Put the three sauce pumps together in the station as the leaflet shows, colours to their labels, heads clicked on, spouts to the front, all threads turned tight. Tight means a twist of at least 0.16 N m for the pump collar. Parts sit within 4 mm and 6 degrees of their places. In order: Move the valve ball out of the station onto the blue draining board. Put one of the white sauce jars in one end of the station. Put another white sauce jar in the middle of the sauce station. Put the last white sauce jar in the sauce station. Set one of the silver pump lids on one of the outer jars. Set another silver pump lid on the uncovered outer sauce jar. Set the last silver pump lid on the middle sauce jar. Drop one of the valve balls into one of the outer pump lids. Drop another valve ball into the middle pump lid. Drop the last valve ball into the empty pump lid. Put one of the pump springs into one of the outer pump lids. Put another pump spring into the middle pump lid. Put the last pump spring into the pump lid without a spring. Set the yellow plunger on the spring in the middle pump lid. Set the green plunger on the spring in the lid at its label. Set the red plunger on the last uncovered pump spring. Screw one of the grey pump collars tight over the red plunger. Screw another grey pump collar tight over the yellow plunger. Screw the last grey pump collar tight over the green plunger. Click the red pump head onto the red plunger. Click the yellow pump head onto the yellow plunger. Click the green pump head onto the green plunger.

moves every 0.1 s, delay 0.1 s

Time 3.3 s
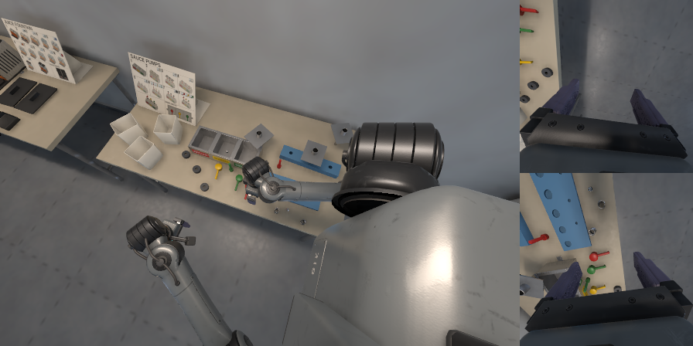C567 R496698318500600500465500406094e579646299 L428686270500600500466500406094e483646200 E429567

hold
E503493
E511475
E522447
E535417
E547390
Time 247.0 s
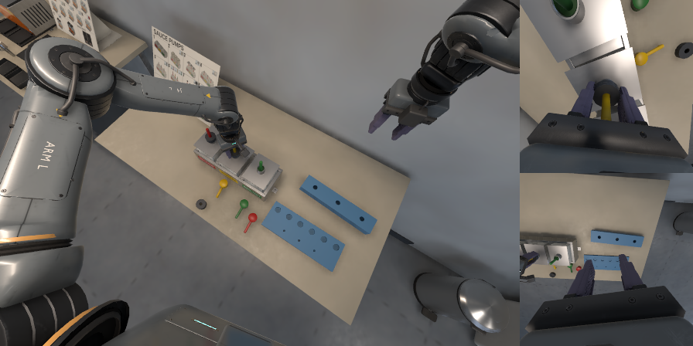C568 R576606324500600501594500465045e591524251 L475680348500600500408500460043e426561320 E519569

hold
L500500500500496500500
L500500500500477500500
L500500500500456500500
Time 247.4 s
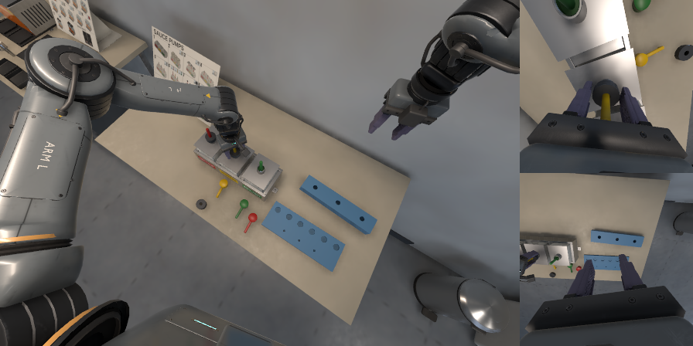C568 R576606324500600501594500465045e591524251 L475680348500600500416500446051e425563320 E519569

L500500500500447500500
L500500500500446500500
L500500500500446500500
L500500500500445500500
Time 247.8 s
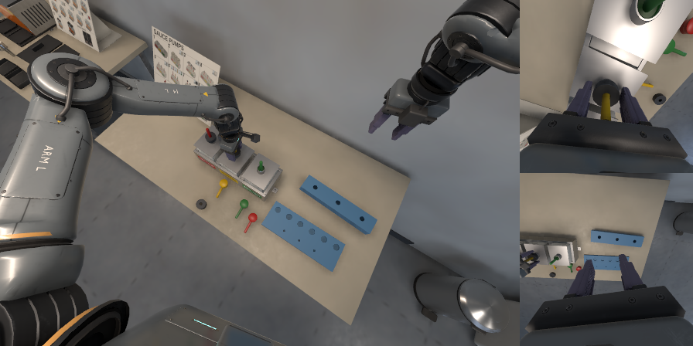C568 R576606324500600501594500465045e591524251 L475680348500600500481500402051e421569320 E519569

L500500500500445500500
L500501500500445500500
L500501500500445500500
L500500500500446500500
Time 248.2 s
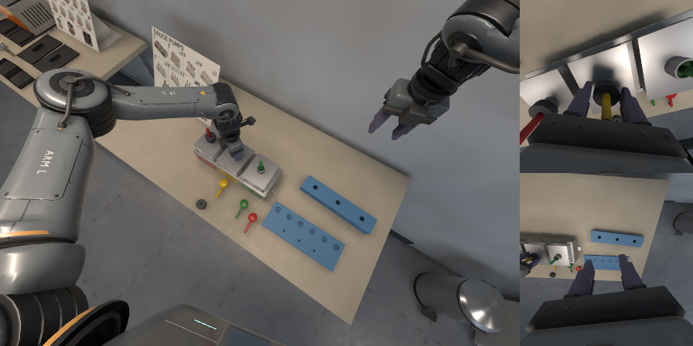C568 R576606324500600501594500465045e591524251 L475680348500600500561500421051e418575319 E519569

L500500500500446500500e496509498
L500500500500446500500
L501500500500445500500
L500500500500445500500
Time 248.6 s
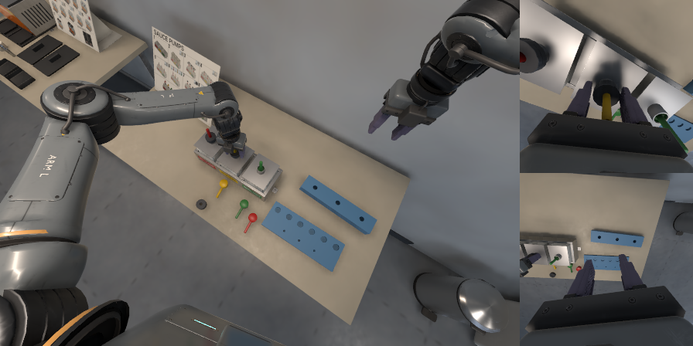C568 R576607324500600501594500465045e591524251 L475681348500600500600500492051e416580318 E519569

L500500500500446500500
L500500500500446500500
L500500500500445500500e498508498
L500500500500445500500
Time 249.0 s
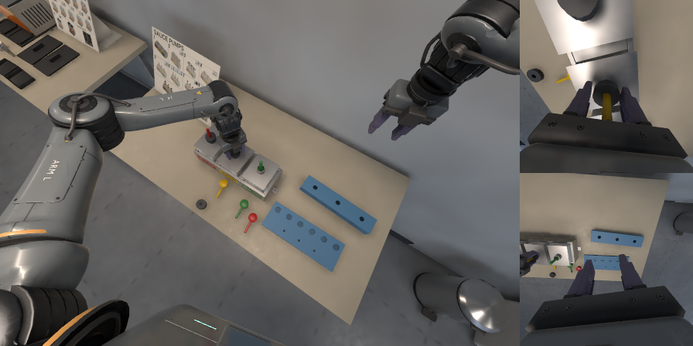C568 R576607324500600501594500465045e591524251 L475680348500600500573500569051e415585317 E519569

L500500500500445500500e499503499
L500500500500445500500e500500500
L500500500500446500500e501501500
L500500500500446499500e499499500
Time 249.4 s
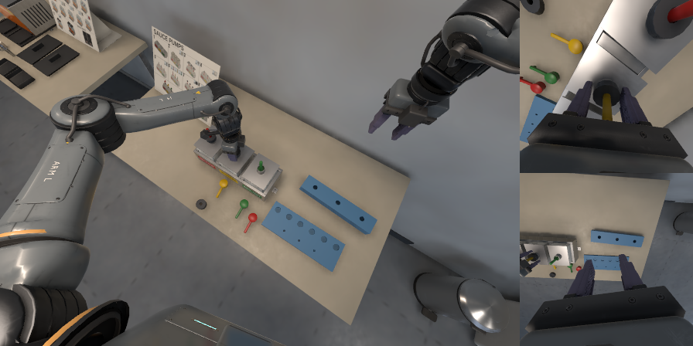C568 R576606324500600501594500465045e591524251 L475680348500600501498499600051e415586317 E519569

L500500500500445499500
L500500500499449500500e500498500
L500501499499469500500
L501500500500489500500
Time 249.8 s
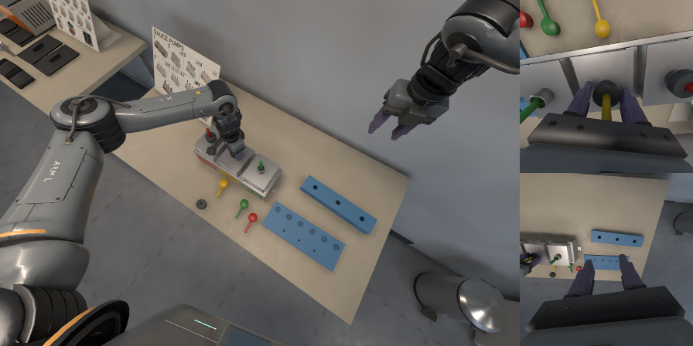C568 R576607324500600501594500465045e591524251 L475680348500600500435500576051e415585317 E519569

L500500500
L500500500500500500486
hold
hold
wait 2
